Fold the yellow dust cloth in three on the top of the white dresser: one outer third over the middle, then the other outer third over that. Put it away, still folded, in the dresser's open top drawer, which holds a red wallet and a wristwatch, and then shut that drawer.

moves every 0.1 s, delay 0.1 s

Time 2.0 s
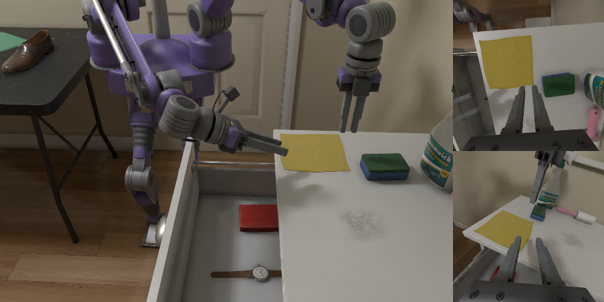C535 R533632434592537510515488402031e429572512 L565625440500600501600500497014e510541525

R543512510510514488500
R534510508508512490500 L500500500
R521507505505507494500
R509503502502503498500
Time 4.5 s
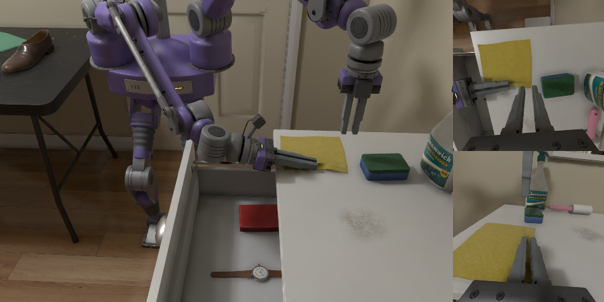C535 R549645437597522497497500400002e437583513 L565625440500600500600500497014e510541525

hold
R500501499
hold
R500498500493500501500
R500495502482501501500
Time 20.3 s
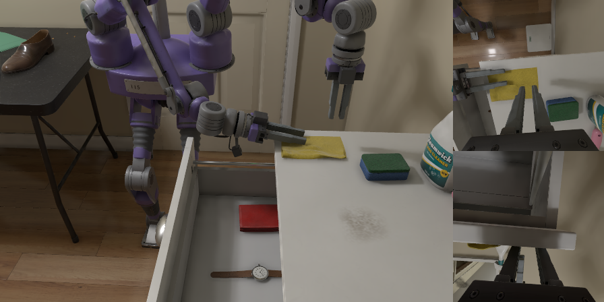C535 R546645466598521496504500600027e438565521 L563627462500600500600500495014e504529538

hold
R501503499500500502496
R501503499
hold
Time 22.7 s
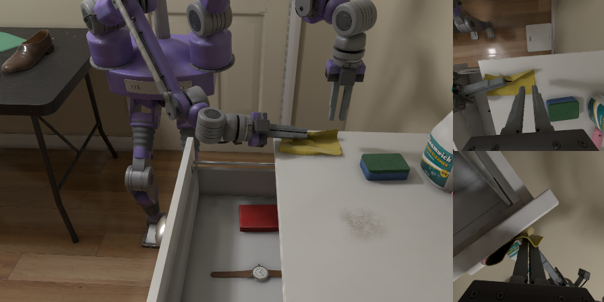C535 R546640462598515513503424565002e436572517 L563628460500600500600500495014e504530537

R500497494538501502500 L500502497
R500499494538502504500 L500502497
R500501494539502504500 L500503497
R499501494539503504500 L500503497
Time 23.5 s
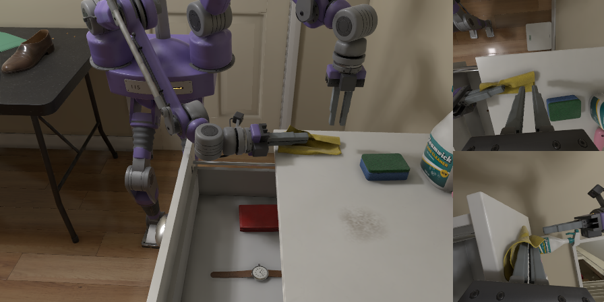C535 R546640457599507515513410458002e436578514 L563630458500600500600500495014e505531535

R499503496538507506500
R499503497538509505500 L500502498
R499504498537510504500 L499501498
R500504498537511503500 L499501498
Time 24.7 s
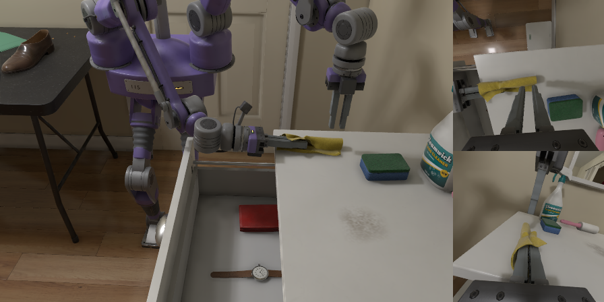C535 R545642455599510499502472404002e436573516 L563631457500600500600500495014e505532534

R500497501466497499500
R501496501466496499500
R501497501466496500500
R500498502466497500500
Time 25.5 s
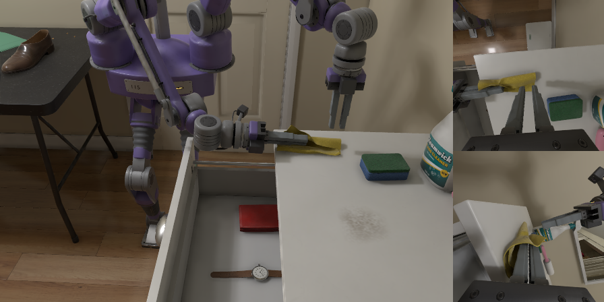C535 R545641456599512500511407464002e436571517 L563631457500600500600500495014e505532534

R500501500498500502500
hold
hold
R500500499500504498500
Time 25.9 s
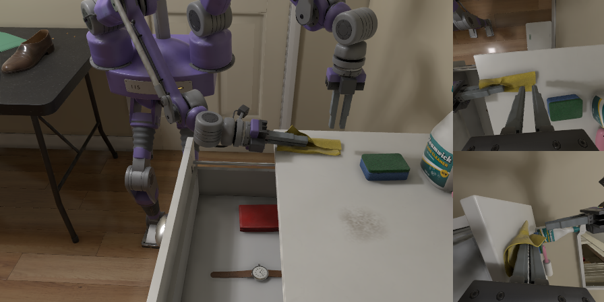C535 R546642456599515499514407467002e436570517 L563631457500600500600500495014e505532534

R500499497500507497500
R500498497501508497500
R500499497502508498500
R500501497503508500500
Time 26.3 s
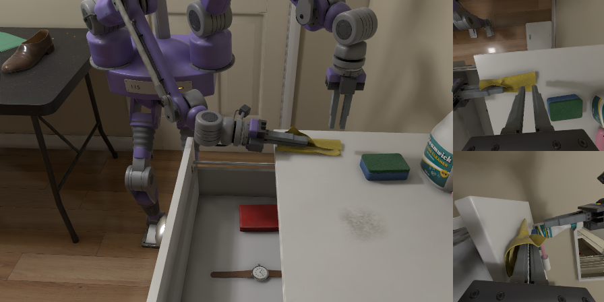C535 R546641455599512489507407464002e437569518 L563631457500600500600500495014e505532534

R500502498504508502500
hold
hold
R500500499
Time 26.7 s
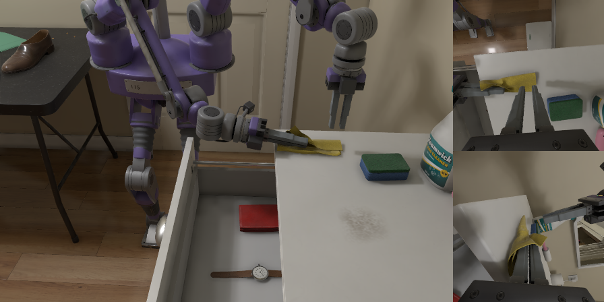C535 R546642454597514482506408461002e437567520 L563631457500600500600500495014e505532534

hold
hold
hold
R498499500500500496500
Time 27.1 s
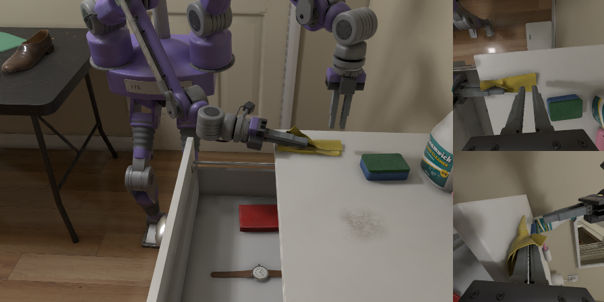C535 R546642454598513482505408461002e437567520 L563631457500600500600500495014e505532534

R496497499500500494500
R495499498502501496500
R495501498505501500500
hold
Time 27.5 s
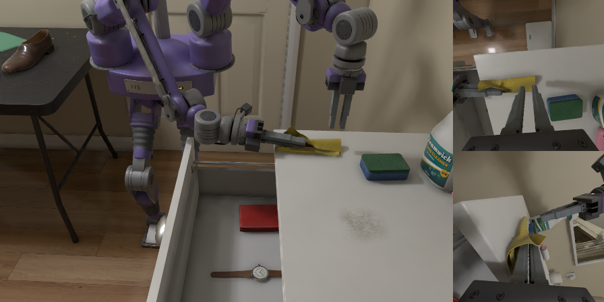C535 R543641453598510482501410457002e437568519 L563631457500600500600500495014e505532534

R499501500
hold
R500500500
L499501500500500500508
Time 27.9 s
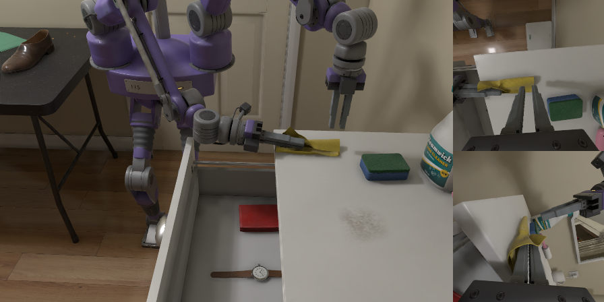C535 R543642453598510482501410457002e437568519 L563631457500600500600500495014e505532534

L495510502500502500500
L490520504500504500511
L489525504500504500500
L490526503500504500500
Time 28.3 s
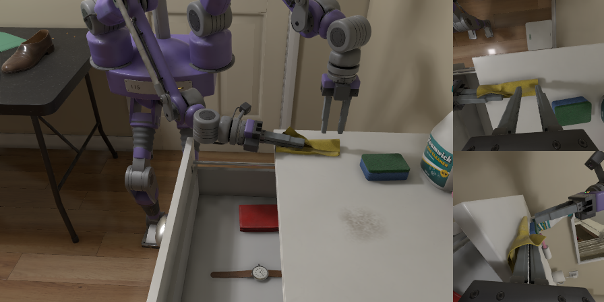C535 R543642453598510482501410457002e437568519 L560638458500600500600500491028e505532533

L494524500
R500500500503500500500 L498520497
R500501500518500498500 L500512497
R500502501535500495500
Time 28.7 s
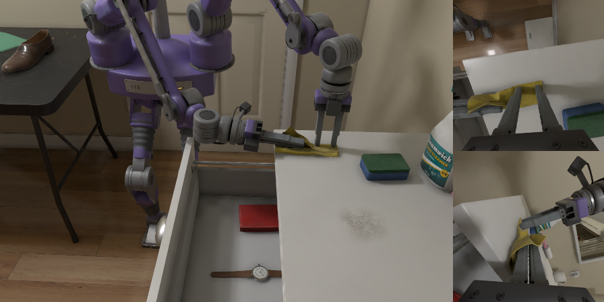C535 R543642453598511483500415447002e437568519 L558646458500600500599500489028e506535530

R500502501542500494500
R500502501543500495500
R500502501544500495500
R500502500541501495510
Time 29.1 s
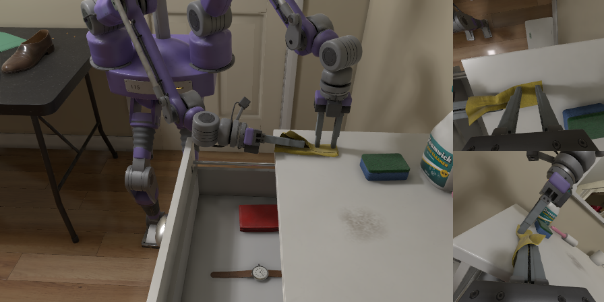C535 R543642454599511490495464407002e436570517 L558646458500600500599500489028e506535530

R500501498526500497500
R498500497
R487500498501500501500
R474500499500500502500
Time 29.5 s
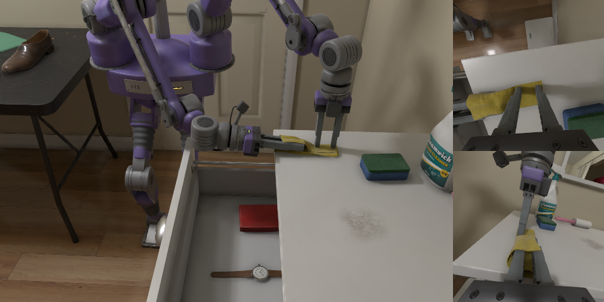C535 R541643453599511492494486401012e435570516 L558646458500600500599500489028e506535530

R465500501500498504500
R461500501500496505500
R460500503500496506500
R464500504497495506513
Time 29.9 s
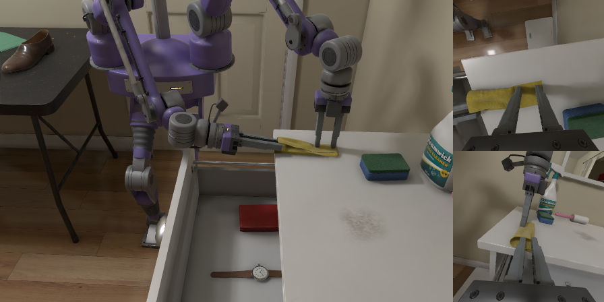C535 R525643454598518496499486401012e427563515 L558646458500600500599500489028e506535530

R478502506484494505500
R492503507471493505525
R501503507465492505500
R504503507463492504504
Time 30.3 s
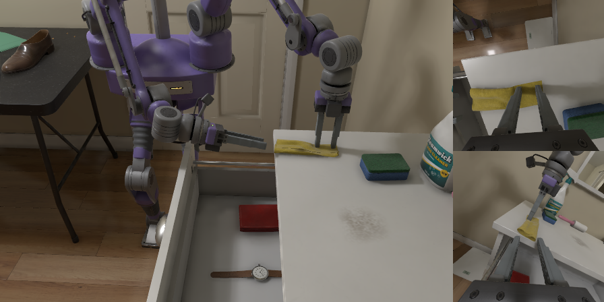C535 R519643457597525498511452413037e424559517 L558646458500600500599500489028e506535530

R506503505463492504500
R507503502464493504500 L499501500
R508502499464493504500 L495501500
R508502499464492505505 L491501501
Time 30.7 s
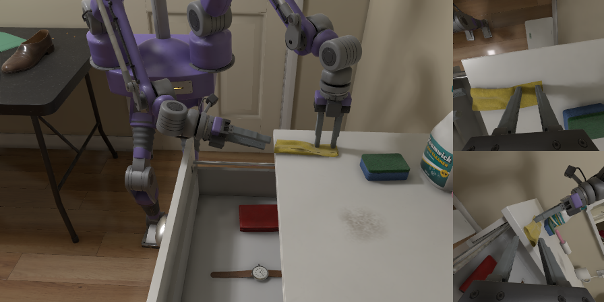C535 R522645458596529494522415452041e426557519 L557646458500600500599500489028e506535531

R508502499464492505500 L488501501
R508502499466493504500 L488501501
R505501499479496502500 L492501501
R502501500492498501500 L497500500500500500490
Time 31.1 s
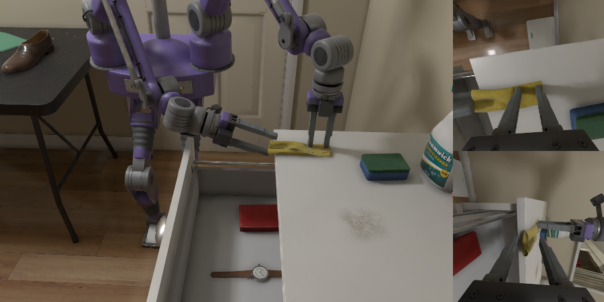C535 R525645458595531490531405496046e427557520 L553646458500600500599500489028e504533531

L499490500501500500490
R500500500 L500479500501500500490
L500471500500500500496
L500471500
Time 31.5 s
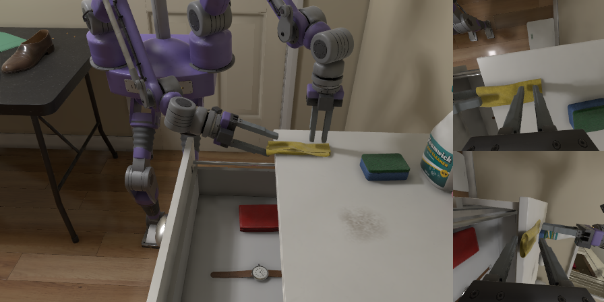C535 R525645458595531490531405497046e427557520 L553639458500600500599500489018e502531534

L500482501
hold
hold
hold
hold
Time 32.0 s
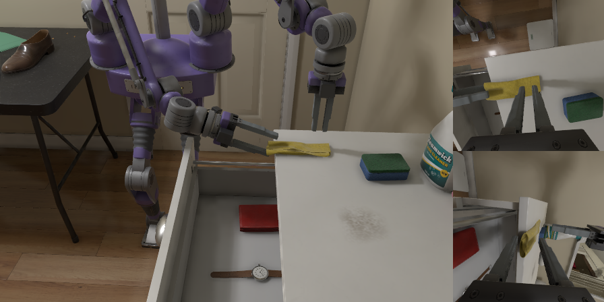C535 R525645458595531490531405497046e427557520 L553634458500600500599500489014e501529536

hold
R501500497500500500492 L507493507500500500508
R501500494500500500474 L514486515500500500522
R501501495 L519480521
R500501498500500500471 L521477524500500500511
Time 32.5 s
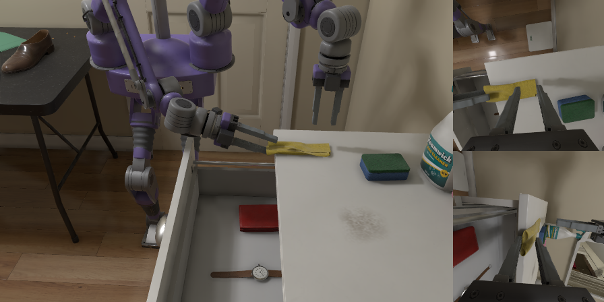C535 R525646456595531490531405497020e427557519 L558629464500600500599500489036e501527540

R500501500 L520479522
R500502500 L516483518
L510490510
R499499499501502500500
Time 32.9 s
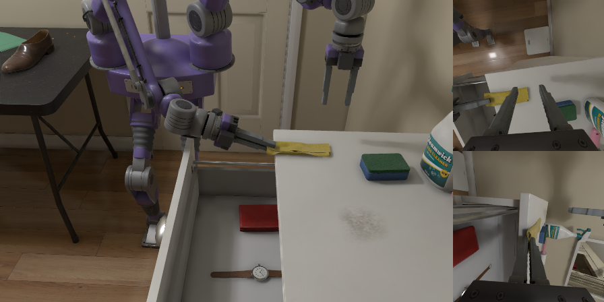C535 R525646456595531490531405497003e427558519 L565622471500600500599500489045e501525544

R497488497504507503500
R494476494507513506500
R489467490510518509500 L500500501
R484466485512521510500
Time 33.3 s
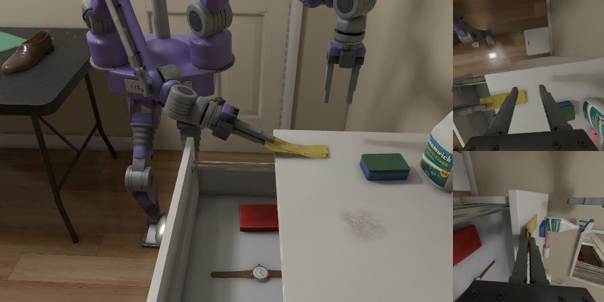C535 R523637453589540478537409482003e424546526 L565622471500600500599500489045e501525544

R478472478512522511500
R473481473512522511500
R470491470512523510500
R469499469513523510500
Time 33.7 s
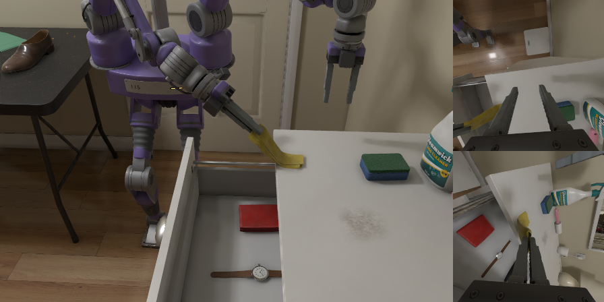C535 R512629443571559461540421454003e419536535 L565622471500600500599500489045e501525544

R468503469513523511500
R468505469512523511500
R471510469512523511500
R474517469513523511500
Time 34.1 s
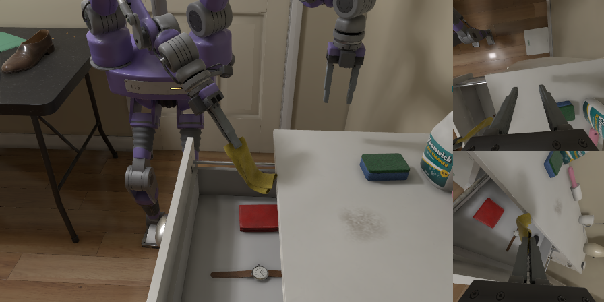C535 R499631430546576454531438428003e419537534 L565622471500600500599500489045e501525544

R478524471512523511500
R481529473512523511500
R486533475512523511500
R489535477512522511500
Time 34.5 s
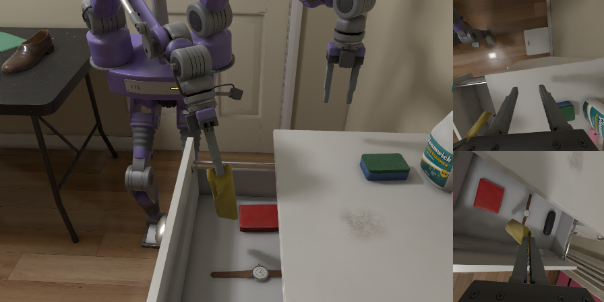C535 R490643418517590459512457411003e426550524 L565622471500600500599500489045e501525544

R491532481511519510500
R493526486509516507500
R496515492505509504500
hold
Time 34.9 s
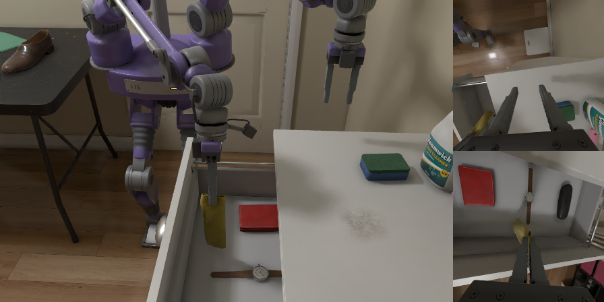C535 R487654411499595469495469405003e433570516 L565622471500600500599500489045e501525544

hold
hold
hold
R500500500500501500500
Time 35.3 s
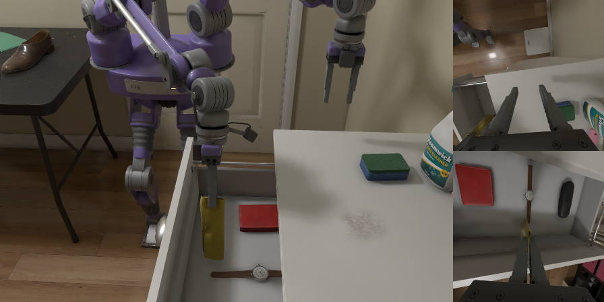C535 R487654411498595469495469405003e433570516 L565622471500600500599500489045e501525544

hold
hold
hold
hold
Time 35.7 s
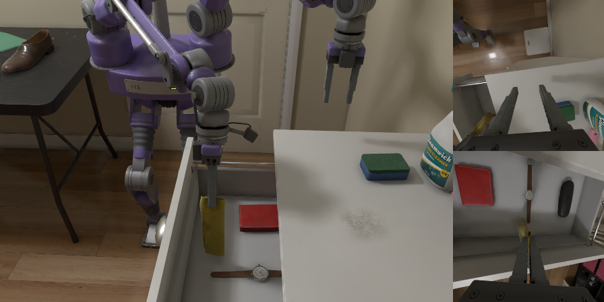C535 R487654411498595469494469405003e433570516 L565622471500600500599500489045e501525544

hold
hold
hold
hold
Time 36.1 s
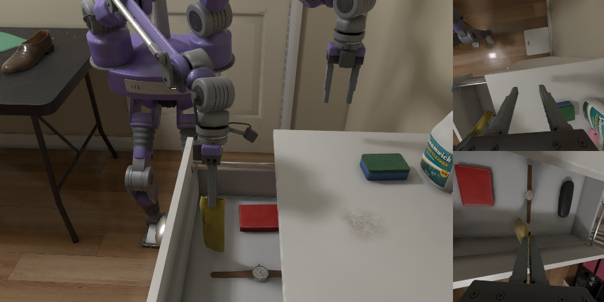C535 R487654411498595469494469405003e433570516 L565622471500600500599500489045e501525544

hold
hold
hold
hold
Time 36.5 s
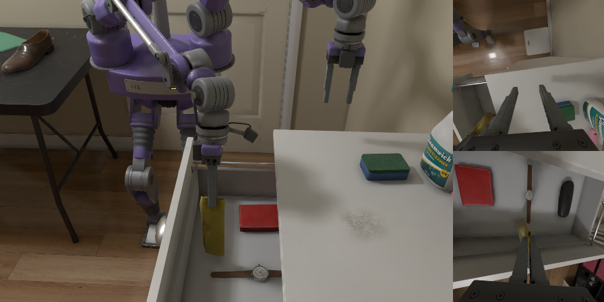C535 R487654411498595469494469405003e433570516 L565622471500600500599500489045e501525544

hold
hold
hold
hold
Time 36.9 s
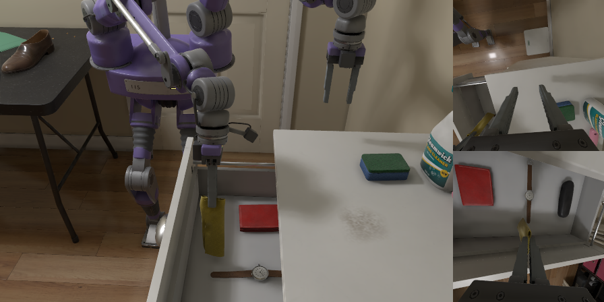C535 R487654411498595469494469405003e433570516 L565622471500600500599500489045e501525544

R501512512499500500500
R501524524498500500500
R502529530498500500500
R501529531498500500500
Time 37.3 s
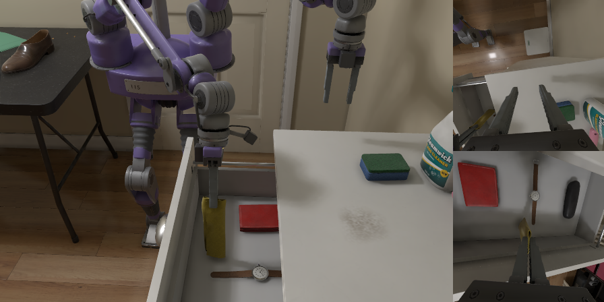C535 R488663421498594466495466406003e433565518 L565622471500600500599500489045e501525544

R501529533498500500500
R502529533498500501500
R502531530498500501500
R502534528498500500500
